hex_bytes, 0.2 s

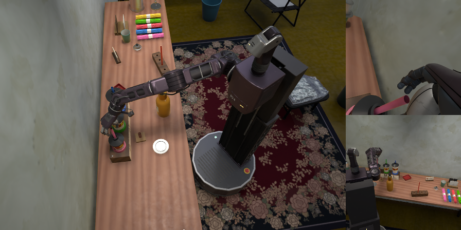R -310 1083 580, -3 100 2, -71 -1 -70, 48, tips 12 8 105, 22 68 107, 5 69 106, -8 34 54, -18 34 48. Base. Camera 2160, -1 85 52, 100 1 0

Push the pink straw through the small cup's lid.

8048077AA80080080000E8017C17F67F385E7F08018587F9800800800800800800800800800
